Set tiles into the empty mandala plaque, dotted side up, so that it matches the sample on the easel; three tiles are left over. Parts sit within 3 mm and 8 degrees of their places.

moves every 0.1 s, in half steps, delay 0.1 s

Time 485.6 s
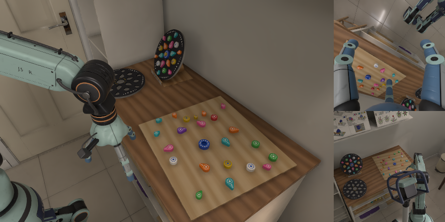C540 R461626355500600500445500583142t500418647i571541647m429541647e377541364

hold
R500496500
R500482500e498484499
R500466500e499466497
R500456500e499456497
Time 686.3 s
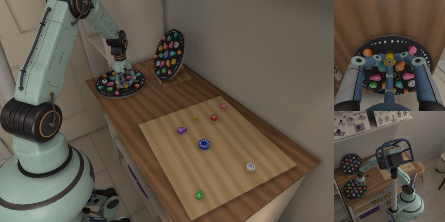C540 R442666505501600501400501507023t500481644i517510645m483510645e427544442

hold
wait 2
R500506500501500503500
R501512498500500504500
R501514498500500504500
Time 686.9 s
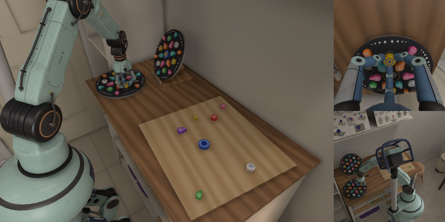C540 R442667505499600501400499507023t500481644i517510645m483510645e427544442

R500512500
R500510500
R500510500
R500508500
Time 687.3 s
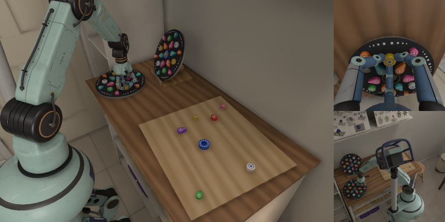C540 R442669505498600501400498507023t500481644i517510645m483510645e428546443

R500506500
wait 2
Rt500520489i471485480m530483479
Rt500507497i489494495m511494495
Rt500499500i501500500m499500500
Rt500497500i502502500m498502500
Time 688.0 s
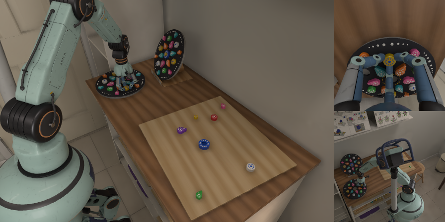C540 R442670505498600501400498507024t500480645i517510645m482510646e428546443

Rt500497500i503502500m497502500
hold
hold
hold
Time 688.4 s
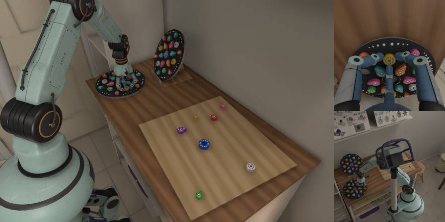C540 R442670505498600501400498507030t500477645i520512645m480512646e428546443

R500498500i501501500m499501500
R500492500
R501482498i502501500m498502500
R505470496t500498501i502501501m498501501
R510466490t500497502i502501501m498501501
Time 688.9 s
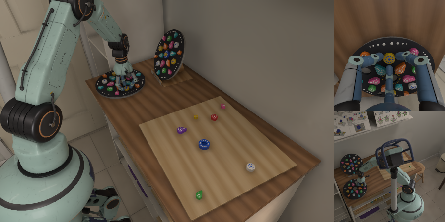C540 R442667504498600501400498507033t500477645i521513645m478513646e428544442

R526472474500504500500t500496502i502501501m498501501
R546482452500508500500
R567490430500510500500
R581498417498512499500
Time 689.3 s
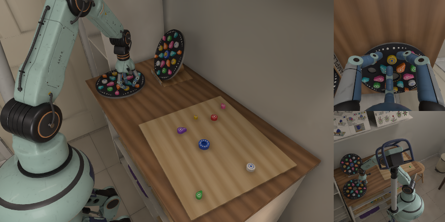C540 R449662497498600502401498511038t500473647i523514646m477514647e431539434

R589500408498514499500
R592500407498516499500
R592500407498516499500
R591500404498514499500
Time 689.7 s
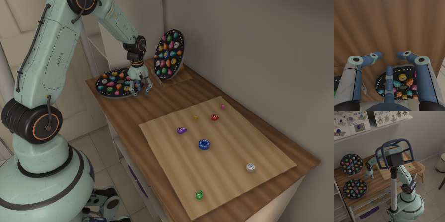C540 R469662477498600501402498522038t500473647i523514646m476514647e439535424

R590500406498514499500
R592500407498514499500
R592500407498514499500
R591500409498514499500
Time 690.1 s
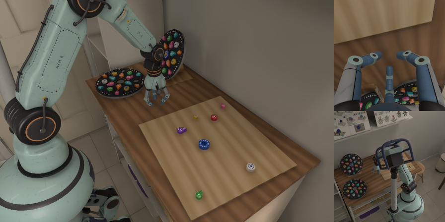C540 R489662456498600501405498532038t500473647i523514646m476514647e447535415

R589500408498514499500
R591500404498514499500
R592500407499514497500
R592500407498516496500
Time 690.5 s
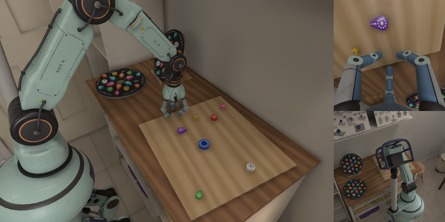C540 R506662439498600501409498541038t500473647i523514646m476514647e454537409

R589500408497516498500
R592500407498514499500
R593500405498514499500
R593500405498514499500
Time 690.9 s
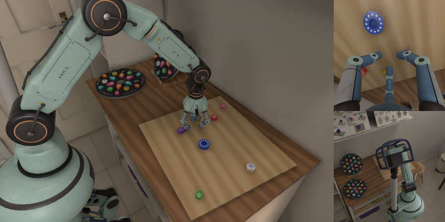C540 R526662418499600501414499551038t500473647i523514646m476514647e463542400

R592500407499514497500
R592502407499514497500
R590500406498514499500
R589500408498514499500
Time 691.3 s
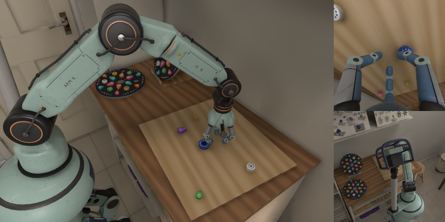C540 R548662395499600501420499561038t500473647i523514646m476514647e476554389

R585502415499514497500
R577504422499512497500
R556510442499510497500
R537516463499506497500
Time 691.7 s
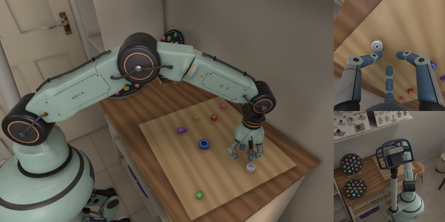C540 R566662377499600500427499568038t500473647i523514646m476514647e485569380

R520518481
R507516495
hold
hold
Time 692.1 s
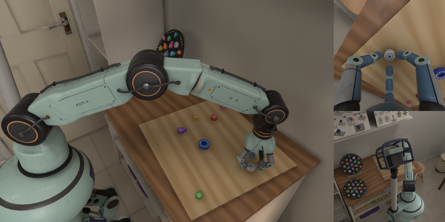C540 R569665373500600500428500569038t500473647i523514646m476514647e487574378

hold
hold
hold
R498508499
R498516499
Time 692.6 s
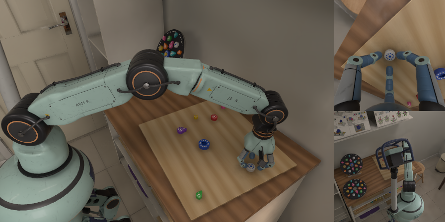C540 R569666373501600500428500569038t500473647i523514646m476514647e487574378

R498520499
R500518500
R500512500
R500506500
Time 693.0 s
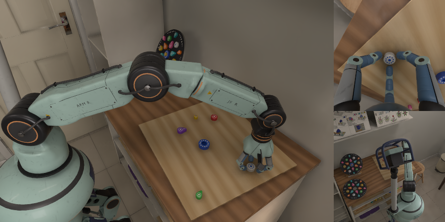C540 R569670373500600500428500569038t500473647i523514646m476514647e488575378

hold
Rt500506500i496498500m505497500
R500500500
R500502500t500506500i496498500
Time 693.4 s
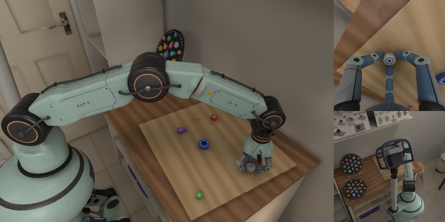C540 R569670373500600500428500569032t500477647i521512646m479512647e488576378

Rt500504500i496497500m504497500
Rt500506498i493496498m507495497
Rt500514493i483490491m517490490
Rt500517491i480489488m521488487
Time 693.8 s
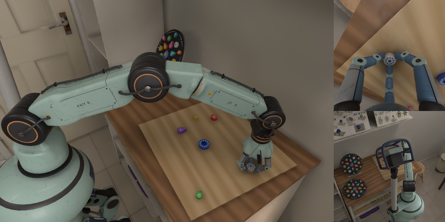C540 R569670373500600500428500569025t500480646i518511646m482510646e488576378

Rt500513494i484490491m517491491
Ri484491491
Rt500513494i484490491
Ri483490491m517490491
hold
Rt500514493i482490490m518490490
hold
Ri481489489
R500498500t500515493m519489489
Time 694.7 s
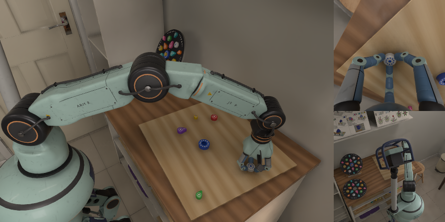C540 R569670373500600500428500569024t500481646i518511646m483510646e488576378

R500496500t500516492i480488488m520488488
R500494500i479488488m521488488
R500494500i479488487
R500490500t500517492i479487487m522488487
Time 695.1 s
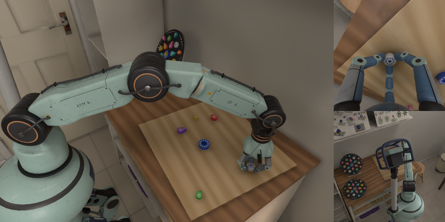C540 R569669373501600500428500569024t500481646i518511646m483510646e488575378

R500486500i478487487
R499480502
R493474508
R485470519500502500500
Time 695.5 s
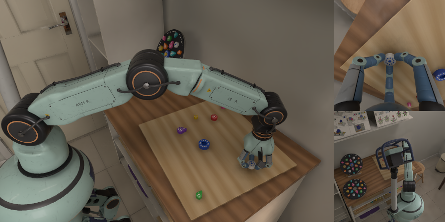C540 R569666374500600500428500569024t500481646i518511646m483510646e487574378

R468476544
R449488565499502502500
R433494586499504502500
R423498599
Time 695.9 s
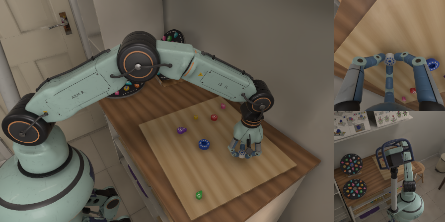C540 R561662385500600500429500571024t500481646i518510646m483510646e482563383

R418500603500502500500
R418500603500504500500
R416500607
R419500606501504503500
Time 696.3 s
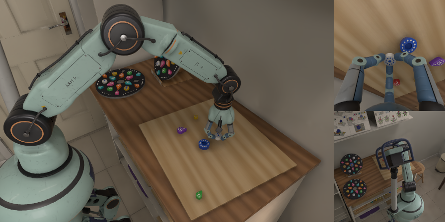C540 R541662410501600499431501573024t500481646i518511646m483510646e470548397

R420500604501504503500
R420500604502504501500
R421498602
R417498605502504501500
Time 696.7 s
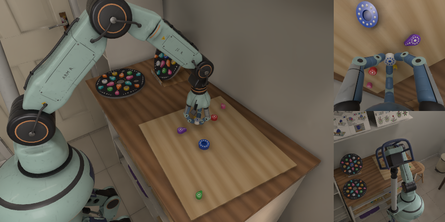C540 R525662430501600500433501574024t500481646i518511646m483510646e464544405

R417500605
R419500606501504503500t500516492i479488487m521489488
R420500604
R421500602500502500500
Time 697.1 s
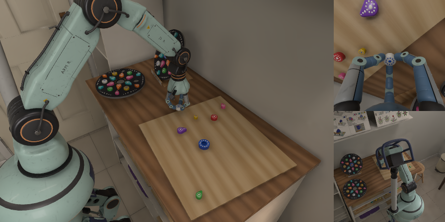C540 R505662456500600499435501576024t500481646i518511646m483510646e453541417

R419500606500504500500
R418500608502504501500t500517491i478487486m522488487
R419500606502504501500
R421502602
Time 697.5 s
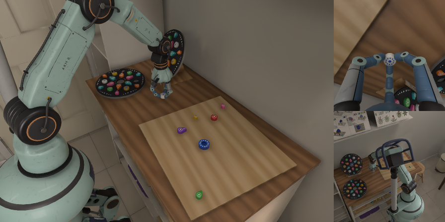C540 R490662476501600499437501578023t500481646i518511646m483510646e448541425

R419500606502504501500i477486485m523488486
R419500606t500518491
R417500605502504501500m524487486
R421500602
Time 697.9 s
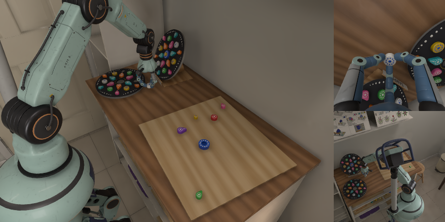C540 R470662502501600499440501580023t500481646i518511646m483510646e438547439

R426500598502502501500
R430502591502502501500
R447510569
R466516543502502501500m523488486
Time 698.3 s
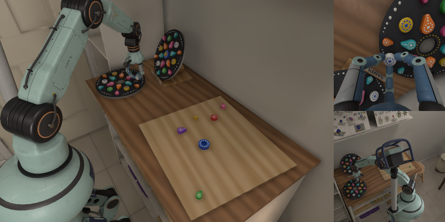C540 R455663521501600499441501581023t500481646i518510646m483510646e431555450

R484516521
R496512507
R499508502
hold
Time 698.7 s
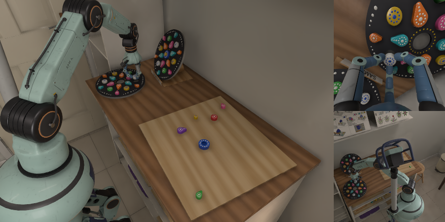C540 R453665524500600500441500581023t500481646i518510646m483510646e431558452

hold
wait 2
R500506500
R500512500
R500516500
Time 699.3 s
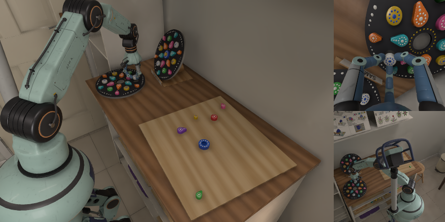C540 R453666524500600500441500581023t500481646i518510646m483510646e431559452

R502514501
R500512500
R500510500
R500508500
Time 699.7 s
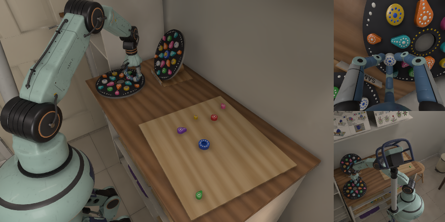C540 R453669524500600500441500581023t500481646i518510646m483510646e431560453

hold
R500502500
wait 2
Rt500509496i487493494m512494494
Rt500500499i499500500m501500500
Rt500498500i502501500m498501500
Rt500496500i503502500m497502500
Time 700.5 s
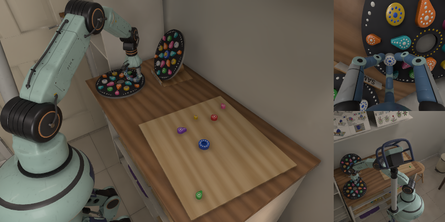C540 R453670524500600500441500581025t500480646i518511646m483510646e431561453

Rt500494500i505503500m495503500
Rt500493500i505503500m494503500
Rt500493501i506503501m494503501
Rt500495501i505503501m495503501
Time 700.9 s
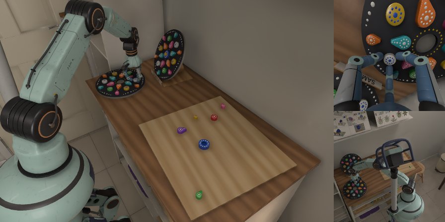C540 R453670524500600500441500581035t500475646i522513646m479513646e431561453

R500496500i502501501m498501501
R500488500t500505499i493496498m507496498
R502476497500502500500t500517494i479488491m521488491
R504466493500504500500t500528487i468481480m532481480
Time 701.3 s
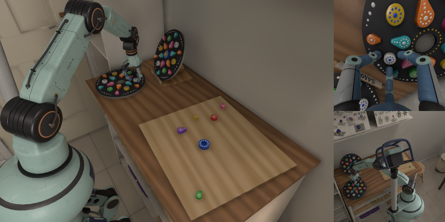C540 R453669524500600500441500581041t500471646i525514646m476514646e431560453

R517466478500516500500t500500501i500500501m500500501
R535478455498532499500t500504499i495497499m505497499
R554488434498548499500t500487507i514510509m486510509
R571494416498562499500
